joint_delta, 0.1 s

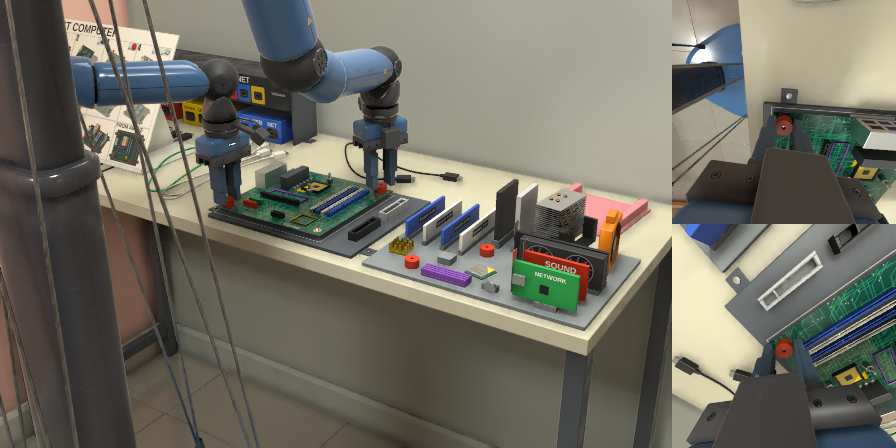R joints -8 16 65 0 -81 124, 523 -155 864, 0 0 -100, -90 44 0, 29. L joints -34 -11 96 0 -86 118, 314 56 859, 0 0 -100, 99 -11 0, 24. Torso joints 845. Base. Camera -798 -1001 1489, 74 53 -42, 58 -82 -3

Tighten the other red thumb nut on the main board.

R500500499500500233500 L499498503499499212492 B500500500
